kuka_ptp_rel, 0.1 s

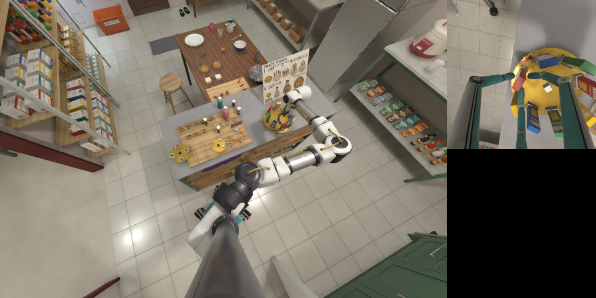R joints 83 127 -95 98 93 -83 15, 56 -779 88, -7 4 -100, 71 -70 -8, 35, tips 0 -24 200, 20 12 199, -20 12 200. Torso joints 401. Base. Head -50 68. Camera 21 -56 1041, 24 -28 -93, -76 -65 0

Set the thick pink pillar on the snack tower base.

PTP_REL {A1 0.00, A2 0.03, A3 0.01, A4 0.05, A5 -0.01, A6 0.00, A7 0.03}
GRIP(35.7)
